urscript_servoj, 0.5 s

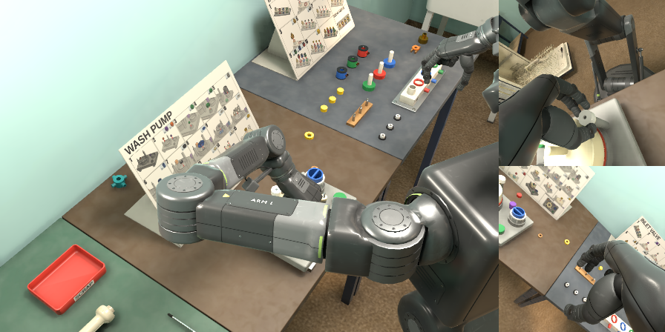R joints 59 64 -38 117 85 -80 6, 420 -248 1144, 0 0 -100, 76 65 0, 62, tips 15 9 124, 24 85 126, 6 85 125, -10 40 66, -22 39 60. L joints 83 53 -104 107 118 -73 -97, 305 192 949, 0 0 -100, 78 62 1, 21, tips 19 -29 124, 24 -68 126, 4 -63 125, -10 -42 56, -22 -42 51. Torso joints 390. Base. Camera -332 608 1927, 63 -28 -72, -41 -91 1
servoj([1.0253, 1.1196, -0.6645, 2.0501, 1.4763, -1.3894, 0.1055]) # right
rq_move(91) # right
set_thumb([0.015, 0.009, 0.124]) # right
set_index([0.024, 0.085, 0.126]) # right
set_middle([0.006, 0.085, 0.125]) # right
set_ring([-0.010, 0.040, 0.066]) # right
set_little([-0.022, 0.039, 0.060]) # right
servoj([1.4432, 0.9250, -1.8145, 1.8742, 2.0568, -1.2774, -1.6872]) # left
rq_move(198) # left
set_thumb([0.019, -0.029, 0.124]) # left
set_index([0.024, -0.068, 0.126]) # left
set_middle([0.004, -0.063, 0.125]) # left
set_ring([-0.010, -0.042, 0.056]) # left
set_little([-0.022, -0.042, 0.051]) # left
set_torso([0.390])
set_base([0.000, 0.000, 0.0000])

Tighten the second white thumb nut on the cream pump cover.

servoj([1.0259, 1.1186, -0.6651, 2.0498, 1.4753, -1.3901, 0.1059]) # right
set_thumb([0.015, 0.008, 0.124]) # right
set_ring([-0.010, 0.041, 0.065]) # right
set_little([-0.021, 0.039, 0.059]) # right
servoj([1.4419, 0.9276, -1.8130, 1.8749, 2.0571, -1.2748, -1.6879]) # left
rq_move(203) # left
set_thumb([0.015, -0.030, 0.124]) # left
set_index([0.024, -0.063, 0.125]) # left
set_middle([0.006, -0.065, 0.125]) # left
set_ring([-0.010, -0.040, 0.066]) # left
set_little([-0.021, -0.039, 0.060]) # left
set_base([0.000, 0.000, -0.0001])
